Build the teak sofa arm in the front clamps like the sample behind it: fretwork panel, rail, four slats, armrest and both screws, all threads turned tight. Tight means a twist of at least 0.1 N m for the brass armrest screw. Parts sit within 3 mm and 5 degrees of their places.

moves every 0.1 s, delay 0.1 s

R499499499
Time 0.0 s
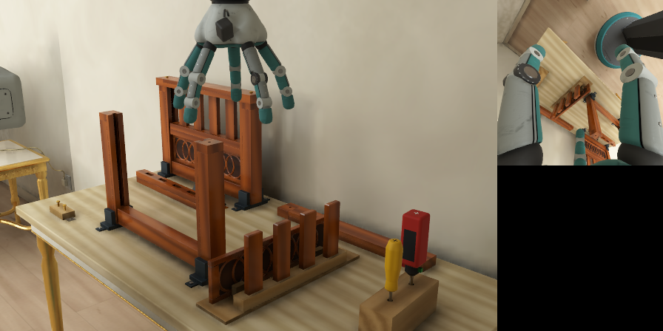C518 R492540460500600500445500584158t500410647i585472647m553573647r447573647l415472647e410417460

Ri502499499l498499499
Ri510497495l490497495
Ri519494489l481494489
Ri519494489l481494489
Ri516495489l484495489
Ri512496490l488496490
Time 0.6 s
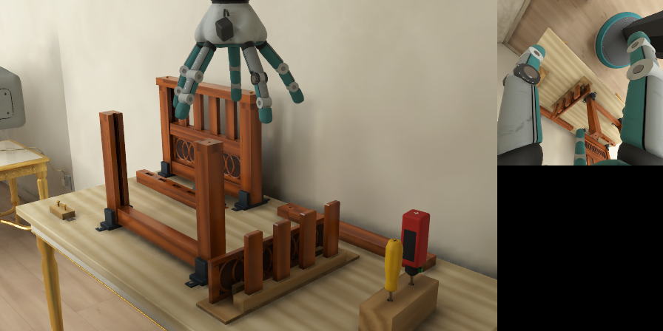C518 R492540460500600500445500584158t500410647i605466636m553573647r447573647l395466636e410417460

hold
hold
hold
B503502500
B510506500
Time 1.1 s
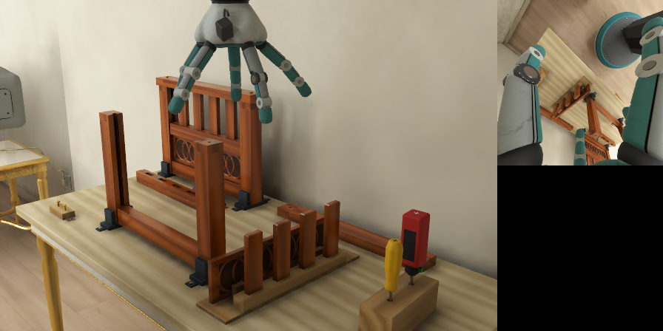C518 R492540461500600500445500584158t500410647i612463629m553573647r447573647l388463629e410417460

R500500501 B519512500
B528519500
B536524500
B542527500
B546530500
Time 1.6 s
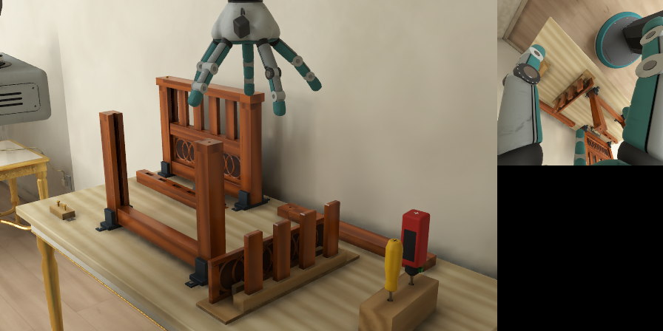C518 R499540479500600500445500584158t500410647i613463629m553573647r447573647l387463629e418417478

B548531500
B548531501
B546530501
B542528500
B537524500
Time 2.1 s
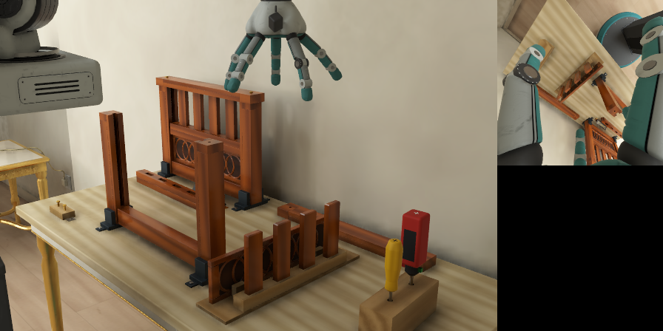C518 R512541507500600500445500584158t500410647i613463629m553573647r447573647l387463629e430417506

B530519500
B522514500
B512508500
hold
hold
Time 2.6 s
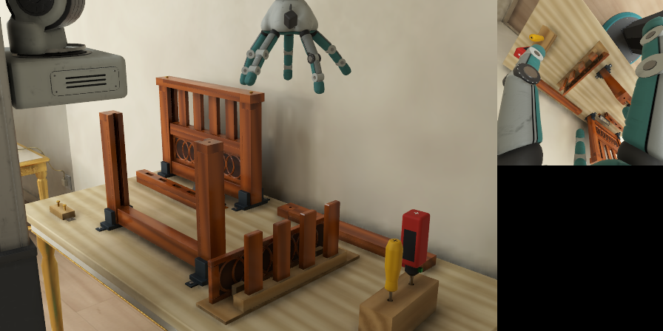C518 R517540519500600500445500584158t500410647i613463629m553573647r447573647l387463629e434417518

hold
hold
hold
hold
hold
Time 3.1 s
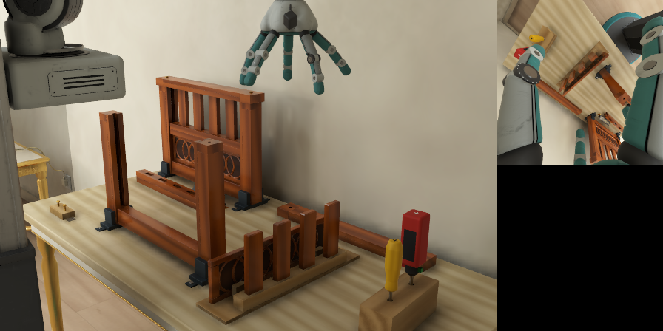C518 R517541518500600500445500584158t500410647i613463629m553573647r447573647l387463629e435417517

hold
R498504503t500501500m499499500r501499500
R498512509t500505500m497496500r503496500
R498525515500498500500t500508500m496494500r504494500
R497537519500497500500t500510500m494492500r506492500
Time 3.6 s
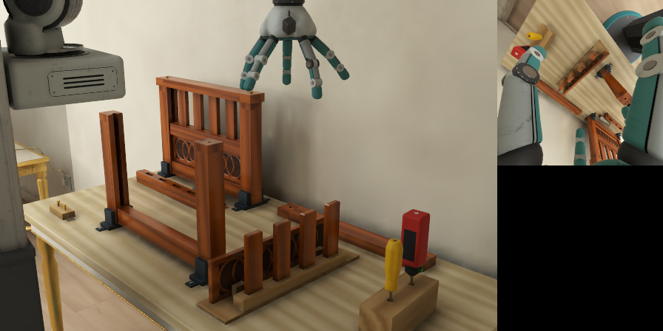C518 R516546522500600500444500583154t500415647i613463629m550569647r450569647l387463629e438419519

R497545521500497500500t500510500m494492500r506492500
R497546521500496500500t500508500m494491500r506491500
R497546520501496499500t500507500m494491500r506491500
R496545520501497499500t500505500m494491500r506491500
R496545520500497499500t500505500m494491500r507491500
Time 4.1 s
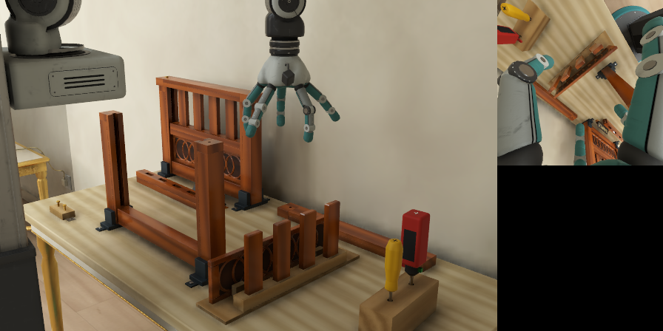C518 R515572534500600500439500579125t500428647i613463629m541556647r459556647l387463629e455428525

R496546520500497499500t500506500m493491500r507491500
R497546519501497500500t500507500m493491500r507491500
R497546518501497500500t500508500m493491500r507491500
R497547517500497499500t500509500m493491500r507491500
R497546515500498499500t500509500m493491500r507490500
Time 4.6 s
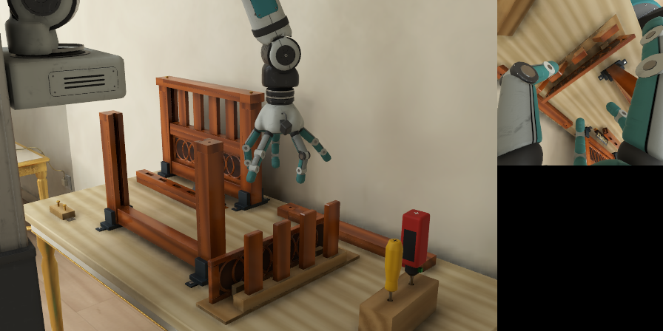C518 R513599544500600500434500575097t500438647i613463629m532543647r469543647l387463629e471444534

R498541511t500508500m493490500r507490500
R498535506501499500500t500508500m493490500r507490500
R498525502t500509500m493490500r507490500
R499516500500499499500t500511500m493490500r507490500
R499507500t500511500m493490500r507490500
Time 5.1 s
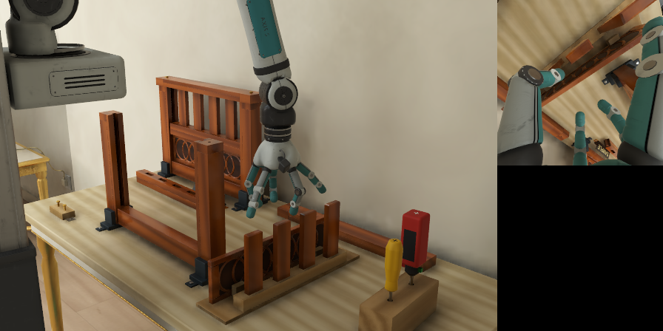C518 R513616548500600500433500574065t500452647i613463629m522530647r479529647l387463629e479458538

Rt500512499m493491499
R499499499t500512499m496495499r504495499
Rt500512500m497496500r503496500
Rt500511500
Rt500502499m498497499r502497499
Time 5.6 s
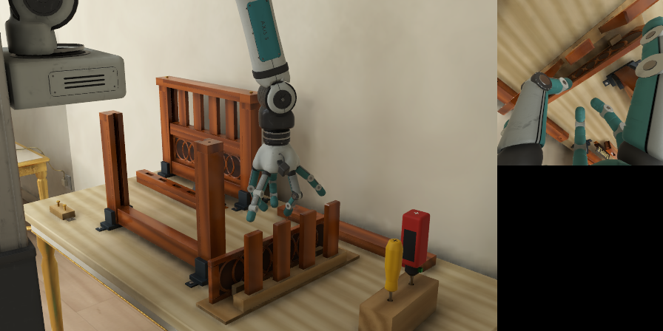C518 R513616548500600500433500574039t500469647i613463629m515521647r485521647l387463629e479458538

Rt500512494i499501502m492489494r508489494l501501502
Rt500502500i500500501m500500499r500500499l500500501
Rm501502501r499502501
R499498499t500498503m504505503
Rt500503499m498498499r502498499
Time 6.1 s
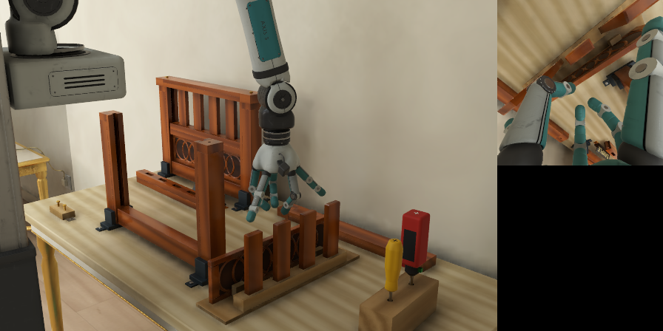C518 R513616548500600500433500574033t500474646i612464630m514519646r486519646l388464630e479458538

Rt500513493i497501503m493490494r507490494l503501503
Rt500501500i501500499m500499500r500499500l499500499
Rt500497502m503504502r497504502
R500504499
R499513499t500497502i502499498
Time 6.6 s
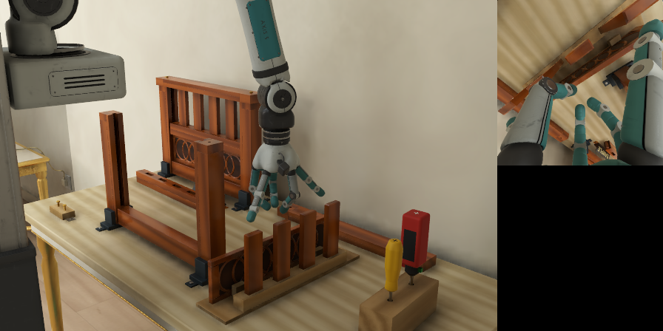C518 R513617548500600500433500574031t500476646i611464631m513518646r486519646l389464631e479458538

R499521499l498499498
R500526499
R500526499
R499524499
R499520500t500503500m498498500r502497500
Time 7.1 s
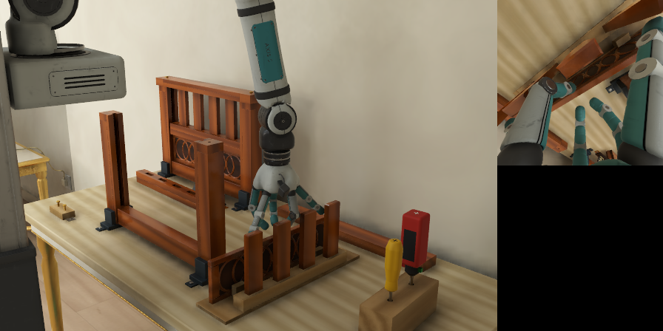C518 R513630548500600500433500574034t500475647i613463629m514520646r485520646l387463629e485470540

R499516500t500505500m497496500r503496500
R499510499t500505500
Rt500505500m497496500r503496500
Rt500505500m497496500r503496500
Rt500505500m497496500r503496500
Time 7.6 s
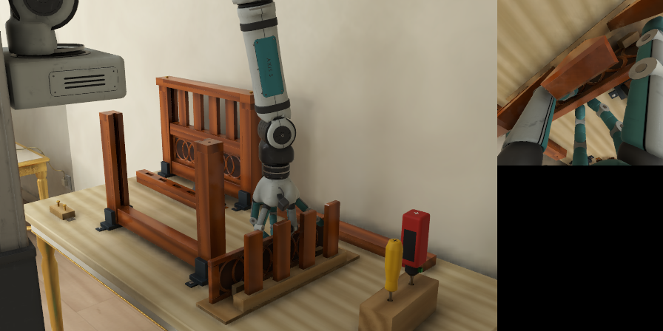C518 R513635548500600500433500574021t500482647i613463629m511515647r489515647l387463629e486475540

Rt500505500m497496500r503496500
Rt500505500m497496500r503496500
Rt500505500m497496500r503496500
Rt500500499m497495500
Rt500507495i499500501m497495496r504494496l501500501
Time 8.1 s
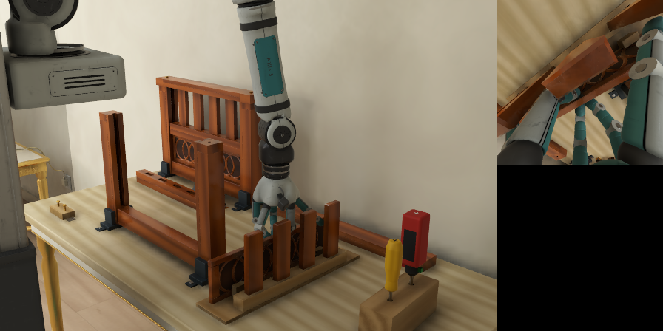C518 R513635548500600500433500574012t500486648i613463629m508511648r492512648l387463629e486474540

R499500500t500519487i497501503m490486489r510485489l503501503
Rt500530478i494502505m485479481r515479481l506502505
Rt500531476i492503507m484478480r515477480l508503507
Rr515477480
Ri494502505m486477480l506502505
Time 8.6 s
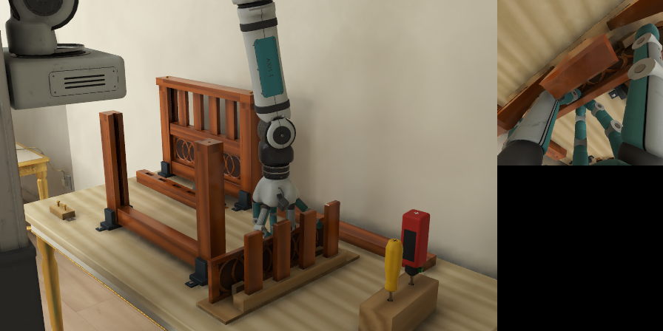C518 R513636548500600500433500574007t500489645i606466635m506510646r494510646l394466635e486475540

Ri494502505l506502505
Ri494502504r514477480l506502504
R500496499i497501502l503501502
R500487499
R499476500
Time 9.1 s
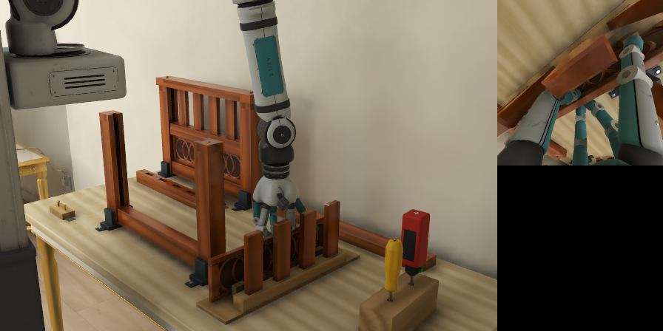C518 R513633548500600500433500574007t500489645i597469642m506510646r494510646l403469642e485473540

R499462500
R499450499
R500445499
R499445499
R499445500
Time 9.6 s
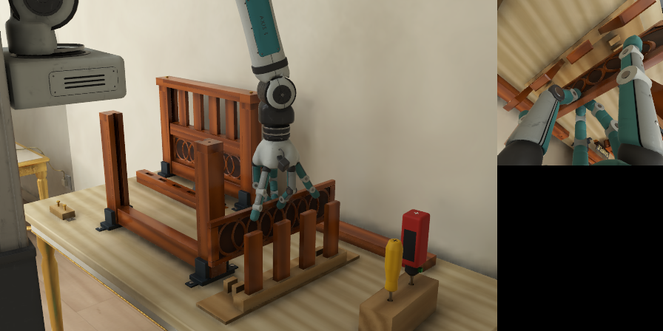C518 R513608548501600500433501574007t500489645i597469642m506510646r494510646l403469642e475451537

R499444500i503499498m487477480r513476480l497499498
R499444500
R498445500
R496446502
R492446504
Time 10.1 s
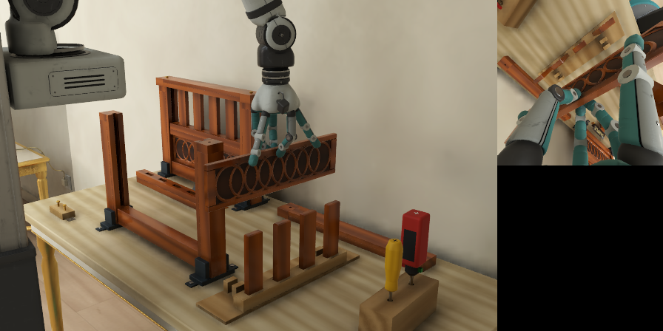C518 R512578548501600500433500574007t500488646i598468641m506510646r494510646l402468641e456431532

R488447506
R483450508500501501500
R480456511500504501500
R479464511500508501500
R481473510500512500500
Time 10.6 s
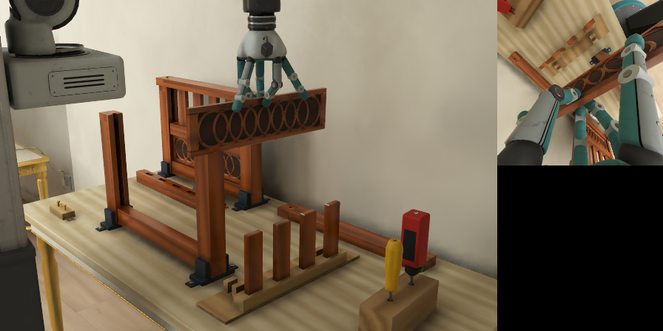C518 R502553553500600500437500578007t500488646i598468641m506510646r494510646l402468641e435418528

R482480509500516500500m488476481r512475480
R481483510501518501500
R480485510501519501500
R479487511500519500500
R477488512500518500500
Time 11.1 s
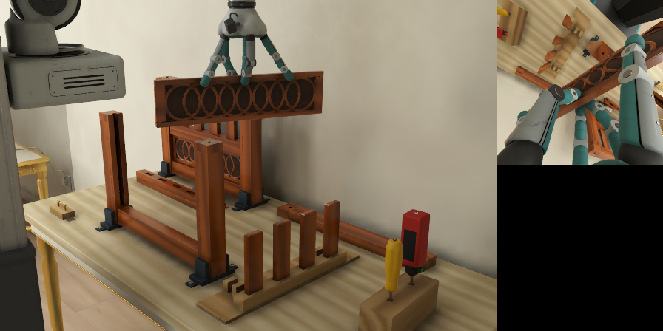C518 R492544559500600500467500594007t500488646i598468641m506510646r494510646l402468641e423414526

R475490512500518500500
R474492513500518500500
R473494514501518501500
R473495514501518501500
R472496514500518500500
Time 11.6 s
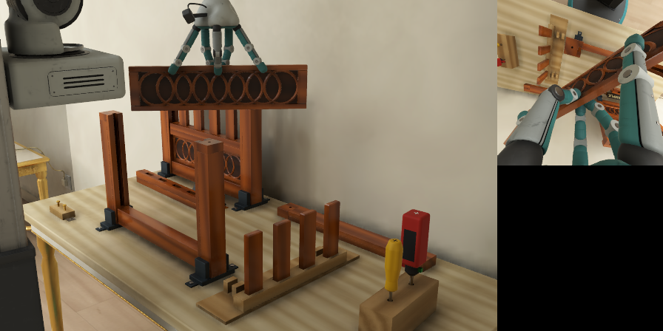C518 R477540567500600500501500600007t500488646i598468641m506510646r494510646l402468641e413413523

R472497515500519500500
R472498514501519501500
R474499513501518501500m489475480r511475479
R475499512500518500500
R477500512500518500500
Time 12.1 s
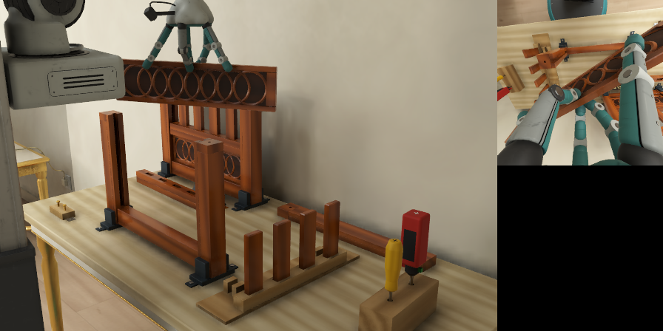C518 R462540576501600500536500593007t500488646i598468641m506509645r494509646l402468641e407412520

R478500511501518501500
R480500510501519501500
R481500509500519500500
R481501509500518500500
R479503511501515500500
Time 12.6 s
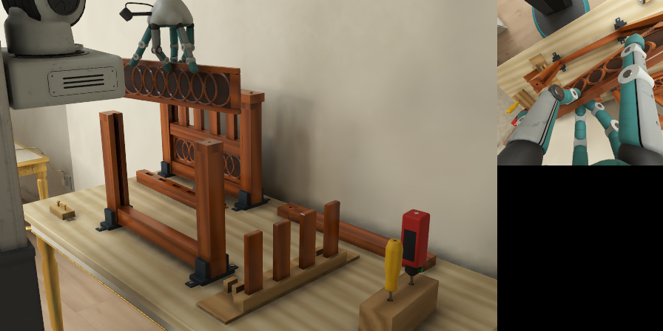C518 R451541582501600499566500575007t500488646i598468641m506509645r494509645l402468641e406412519

R476506513501512501500
R475513513
R477519512500502500500r510475480
R487519507
R496515501
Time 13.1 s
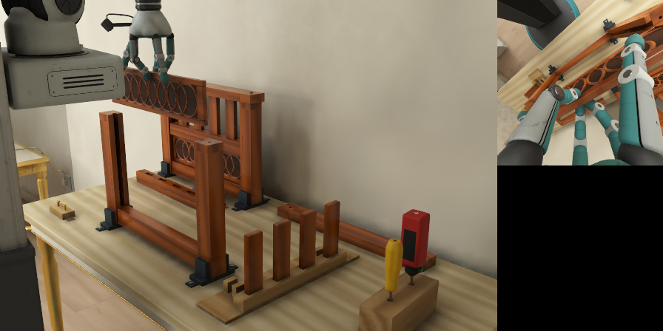C518 R439549589501600499574500567007t500488646i598468641m506509645r494509646l402468641e408413526

R501508497
R501501497
hold
Rm490475481
hold
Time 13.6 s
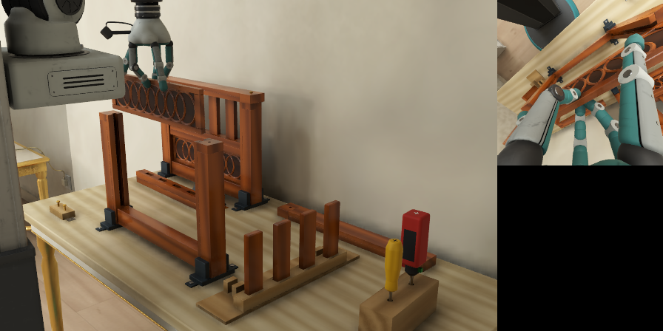C518 R439552588500600500574500567007t500488646i598468641m506509645r494509646l402468641e409413527

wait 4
R501499498
Rr509475481
hold
hold
R499502500500500501500
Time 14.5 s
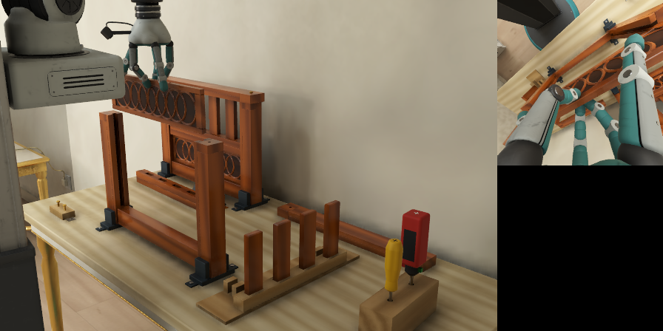C518 R439552588500600500574500567007t500488646i598468641m506509645r494509646l402468641e409413527

R499506501499499501500
R500507500
R500505499
R501503499
R501502500
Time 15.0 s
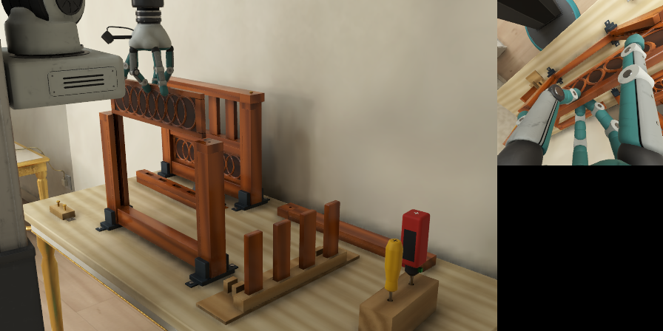C518 R439555589499600499573501568007t500488646i598468641m506509645r494509646l402468641e411413532

R499501498
R497501496
R499502497
R501502499
R501503500m491475481r508475481
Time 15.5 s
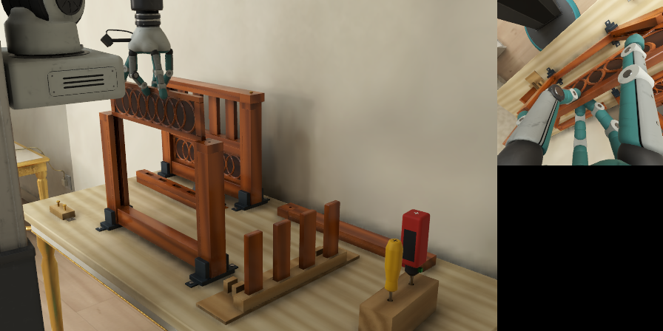C518 R439557588500600499573501568007t500488646i598468641m506509645r494509646l402468641e412414533

R501503500
R500501499
hold
R500499498
hold
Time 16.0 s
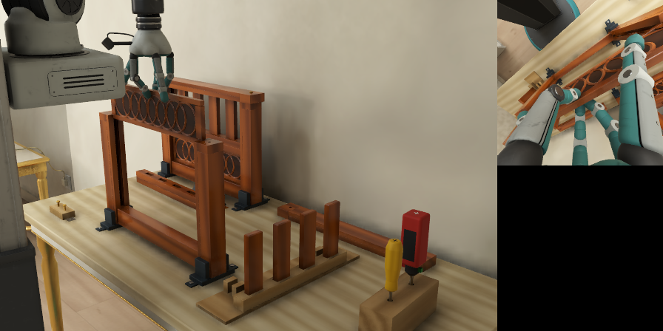C518 R439558589499600499573501568007t500488646i598468641m506509645r494509646l402468641e413414534

hold
hold
R500507499
R500516499
R500523499500500501500
R500528499
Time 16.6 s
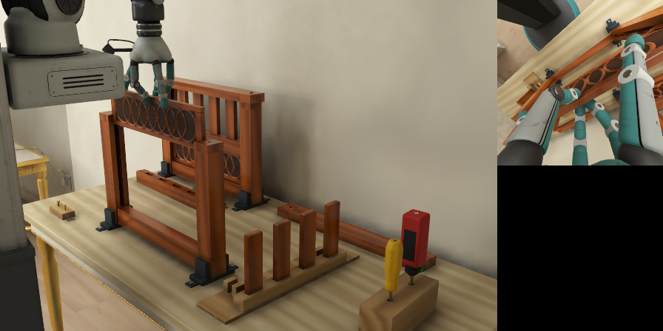C518 R439565589499600499573502568007t500488646i598468641m506509645r494509646l402468641e416416541

R500532499
R500535499m492475482r507475482
R500536498
R500536498
R500536499
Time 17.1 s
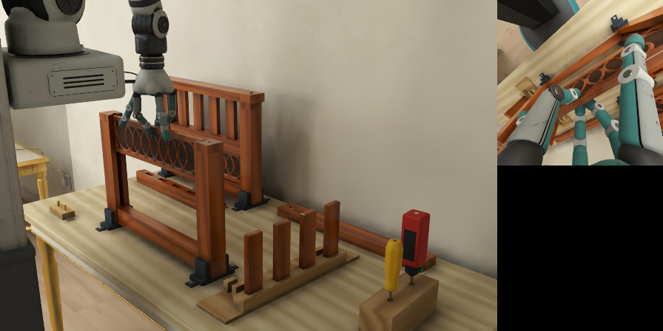C518 R439585589498600498573502568007t500488646i598468641m506509645r493509646l402468641e426426560

R500536499
R500536499
R500535498
R500534498
R499532499
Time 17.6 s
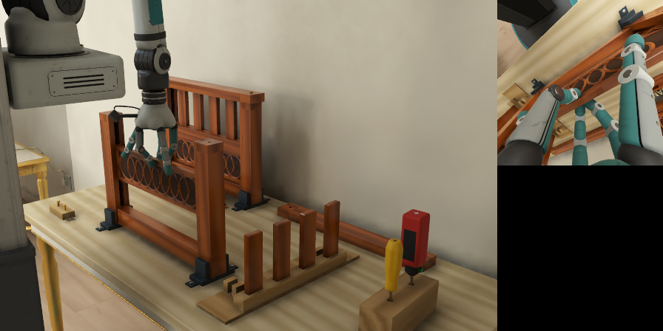C518 R439606589499600498573502568007t500488646i598468641m507509645r493509646l402468641e434442577

R499524499
R500514499
R500506498500500500500
hold
hold
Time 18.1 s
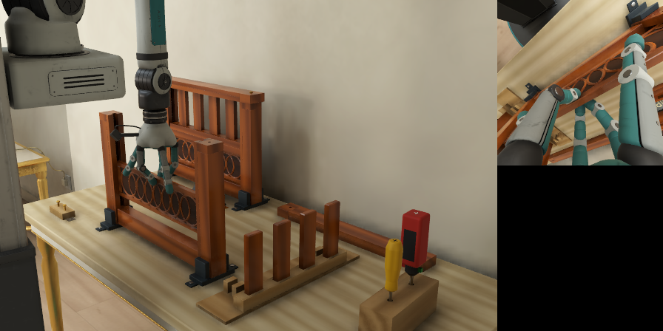C518 R439614589499600498573502568007t500488646i598468641m507509645r493509646l402468641e436450582

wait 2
Rt500521486i501500499m493484489r507484489l499500499
R499498499t500505497i501500500m499496498r501496498l499500500
Rt500499500m501500500r499500500
Rm501500500r499500500
Rt500500499m501500499r499500499
Rt500500499i499500501m500500499r500500499l501500501
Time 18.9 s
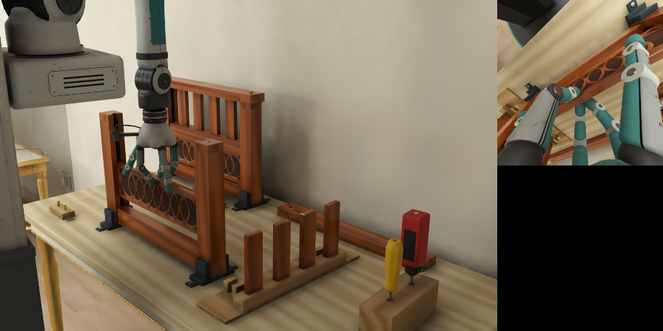C518 R439613589499600498573502568010t500486646i599468641m508510646r492510646l401468641e436449582

R500499498t500496500i505498497m502504500r498504500l495498497
Rt500492501i509497493m505507501r495507501l491497493
Rt500489501i507498495m507510501r493510501l493498495
Rt500488501i510497492m508511501r492511501l490497492
Rt500488500m508511501r492511501l492497493
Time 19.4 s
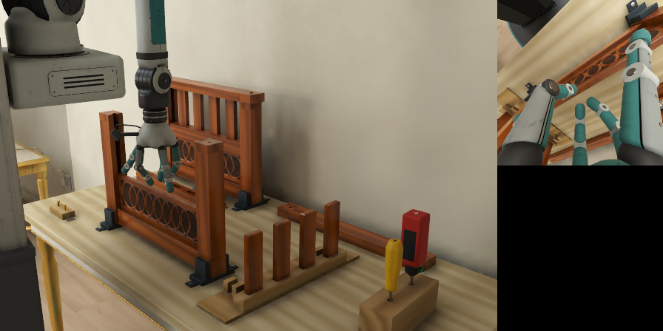C518 R439613589499600498573502568031t500475647i606466636m513519646r486519646l394466636e436449582

Ri507498494l493498494
hold
Ri503499497l497499497
R499498499t500499500
R499490499t500496500m503503500r498503500
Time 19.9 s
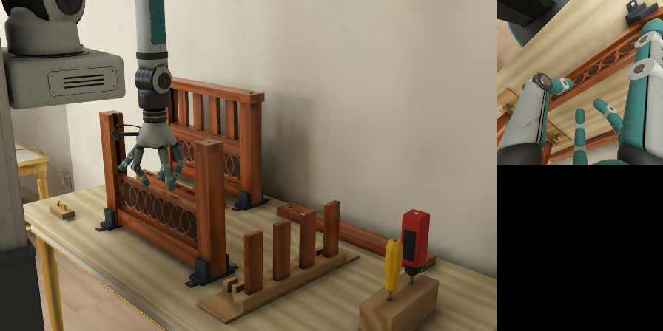C518 R439613589499600498573502568049t500467646i612464631m519526647r481526647l389464631e436449582

R500480498t500495500i502499498m503504500r497504500l498499498
R500467498
R499456500
R499450504i501500499l499500499
R499449510500501500500
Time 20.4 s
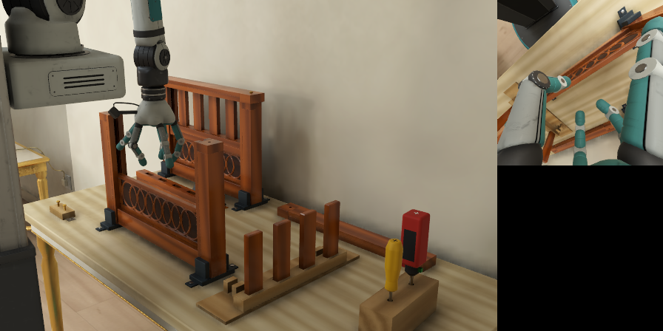C518 R439594590499600498573502568059t500462647i613463629m522530647r478530647l387463629e429433568

R499452518
R498457527500500500500l499499499
R497467537l498499498
R497478545501501500500
R497490550l499500499
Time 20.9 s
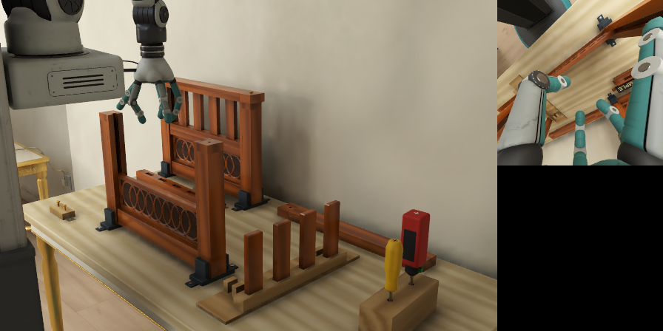C518 R437574607500600499574501567059t500462647i613464629m522530647r478530647l387463629e420424559

R497500551
R497508550
R497512549
R497516548
R497518547501501500500
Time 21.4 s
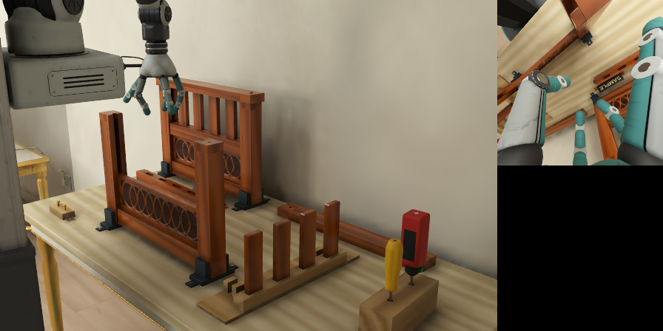C518 R436578636499600499575501567059t500462647i613464629m522530647r478530647l387463629e420435575

R496518547
R496518547
R496519547
R497520546
R497521546502500499500
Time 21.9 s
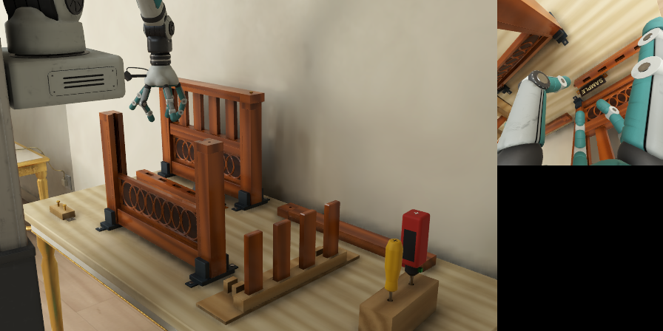C518 R433590663499600499575501566059t500462647i613464629m522530647r478530647l387463629e420455592

R497522545
R497524544
R497526542501501500500
R497527534
R498528524
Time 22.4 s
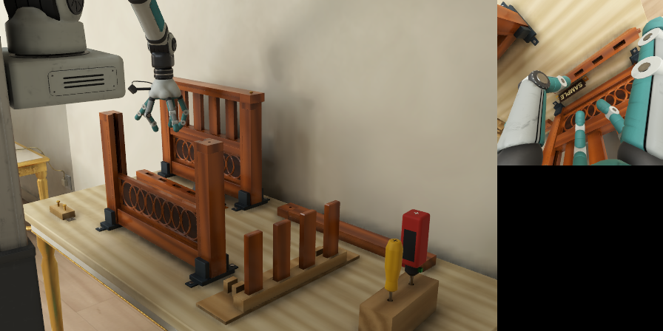C518 R431604686500600499576501565059t500462647i613464629m522530647r478530647l387463629e418483603

R499523512
R500517503
R500508499
R500502498
hold
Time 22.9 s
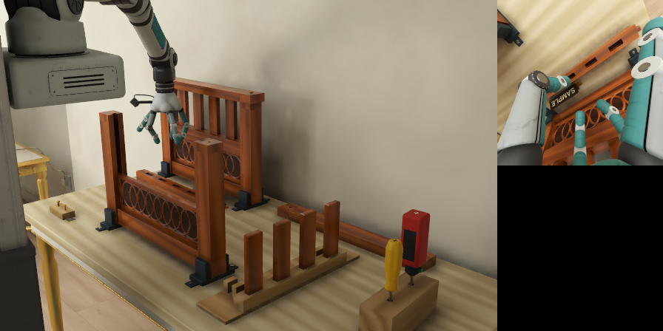C518 R431612690500600500576500565059t500462647i613464629m522530647r478530647l387463629e418494605

hold
R500499498
hold
R500501498
R500507499e499512500
R500515499e499520500
R499522498e499525500
R499520498e499523500
